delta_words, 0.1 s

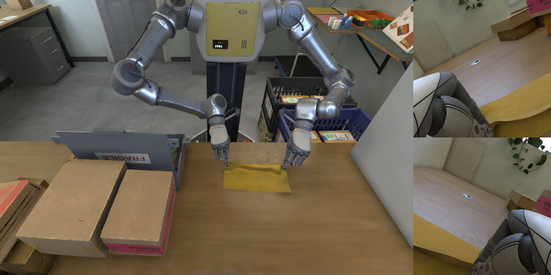R 74 643 532, 19 92 -34, -8 -33 -94, 0, tips 17 43 136, 18 57 136, 7 49 68, -11 47 60. L 298 640 512, -25 94 -22, 13 26 96, 0, tips 18 -45 135, 18 -56 136, 7 -48 68, -11 -46 60. Base. Camera 682, -1 69 72, 100 1 0

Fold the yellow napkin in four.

R down 3 away 2 tipaway 0t503524492i504479491m500500500r500500500 L down 2 away 1 ccw 1 open 1t502482493i503517494m500500500r500501501 B500500500
